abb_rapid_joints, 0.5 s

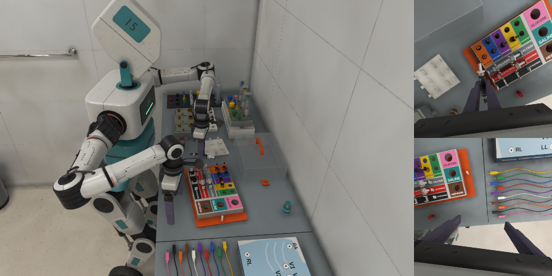R joints 127 84 -113 122 -79 100 -142, 339 -379 168, 0 0 -100, 0 -100 0, 128. L joints 97 16 -95 105 -84 85 -95, 376 8 99, 0 0 -100, -7 -100 0, 16. Torso joints 343. Base. Camera 534 -1110 994, -10 81 -58, 99 13 2
T_ROB_R: MoveAbsJ [127.0,83.7,-112.9,122.1,-79.3,99.7,-141.6], vmax, fine, tool0;
T_ROB_R: g_MoveTo 128.0;
T_ROB_L: MoveAbsJ [97.1,15.6,-95.5,105.4,-84.2,85.0,-94.6], vmax, fine, tool0;
T_ROB_L: g_MoveTo 15.9;
Set_torso [342.6];
Set_base [0.0,0.0,0.0];

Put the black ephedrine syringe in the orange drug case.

T_ROB_R: MoveAbsJ [127.1,83.8,-112.8,122.0,-79.2,99.8,-141.6], vmax, fine, tool0;
T_ROB_L: MoveAbsJ [95.2,5.7,-94.4,99.1,-85.8,85.2,-128.8], vmax, fine, tool0;
T_ROB_L: g_MoveTo 12.9;
